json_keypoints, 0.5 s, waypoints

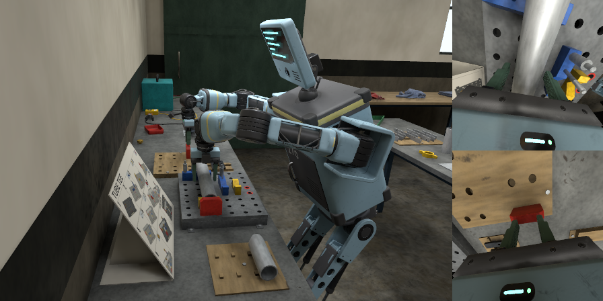R 448 -544 106, 0 0 -100, -6 -100 0, 38. L 459 -101 92, 0 0 -100, -99 11 0, 69. Base. Camera 742 1139 649, -27 -91 -33, -96 27 4
{"right": {"points": [447.9, -544.4, 226.0, 449.7, -515.5, 106.1, 446.4, -573.0, 106.0]}, "left": {"points": [458.5, -100.7, 212.5, 414.4, -95.9, 92.3, 503.2, -106.0, 92.6]}, "base": [0.0, 0.0, 0.000]}

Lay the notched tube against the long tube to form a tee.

{"left": {"points": [455.4, -73.5, 261.9, 409.9, -68.7, 142.3, 498.7, -79.1, 141.5]}, "base": [0.3, 0.3, 0.000]}
